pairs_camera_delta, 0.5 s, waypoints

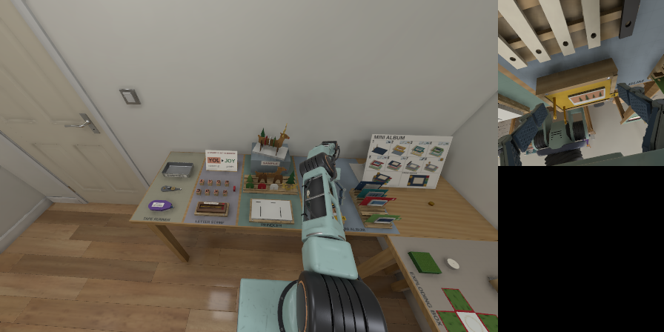R 390 188 836, -4 100 4, 100 4 -4, 130. Base. Camera 780, 0 -71 -71

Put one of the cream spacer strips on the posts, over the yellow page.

position x=-8 y=-37 z=-8 rotation rx=+12.1 ry=+0.4 rz=-0.3 grip=-40 | base forward=+0 left=+0 turn_left=+0.0
